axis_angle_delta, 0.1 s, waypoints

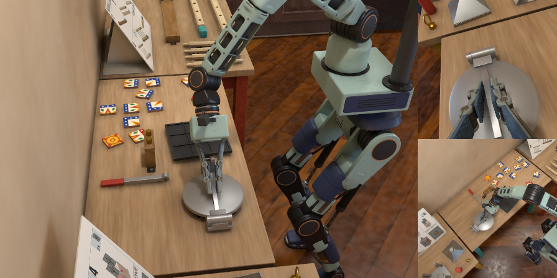R 504 360 60, 1 66 -75, 100 0 1, 12. Base. Camera 650 1265 914, -12 -79 -61, -99 14 0

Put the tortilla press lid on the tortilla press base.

position: -0.1 -0.1 -0.1; rotation: 0.92 -0.38 0.04 0.4; gripper: 3.0
base: 0.0 -0.1 0.0
